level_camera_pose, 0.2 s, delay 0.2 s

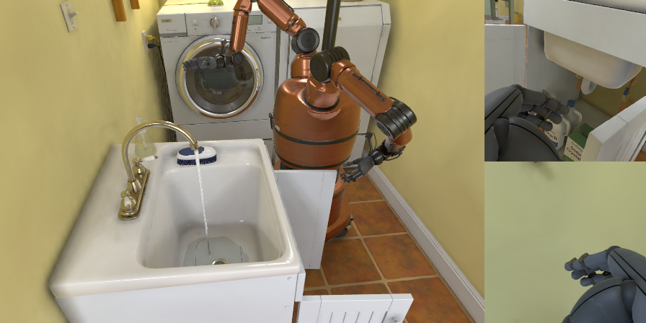R -221 413 1364, -42 -7 -90, -90 11 41, 81, tips 13 -10 103, 18 89 104, 3 90 105, -11 90 102. L 399 759 1030, -79 53 30, 35 0 94, 68, tips 12 1 104, 18 -80 105, 3 -79 106, -11 -80 103. Camera 1483, -1 56 83, 100 2 0
R445603591458493410410511541081t500500500i500500500m500500500r500500500 L600690508421553530535500594068t500500500i500500500m500500500r500500500

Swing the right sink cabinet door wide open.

L607674495423556529536501593079t500505500i500495500m500494500r500494500
